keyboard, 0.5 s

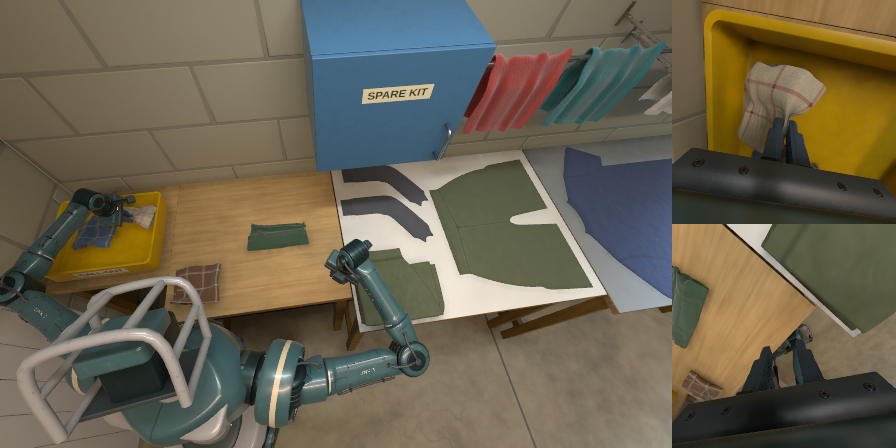R 29 921 322, -17 99 4, 85 17 -50, 33. L -764 1006 579, -4 97 24, 14 25 -96, 7. Base. Camera 1080, 2 87 49, 100 -2 0

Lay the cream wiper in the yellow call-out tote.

L> d5 f31 s39 k3 x3
